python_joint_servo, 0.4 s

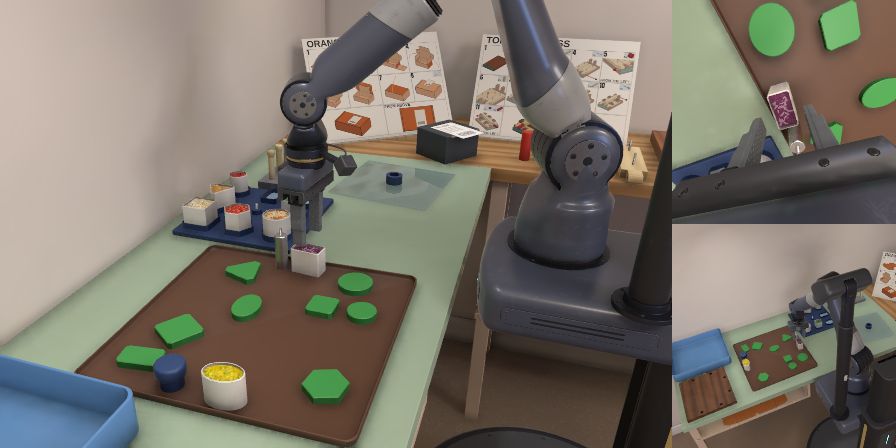R joints -18 35 96 0 49 22, 460 128 83, 0 1 -100, 9 100 1, 48. Torso joints 527. Base. Camera 112 972 537, 30 -85 -44, -94 -33 0
arm.servo_j([-0.306, 0.607, 1.672, 0.007, 0.860, 0.392])
arm.gripper.move(0.048)
torso.move(0.527)
base.move(0.000, 0.000, 0.000)

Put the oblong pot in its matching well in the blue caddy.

arm.servo_j([-0.306, 0.682, 1.686, 0.008, 0.772, 0.391])
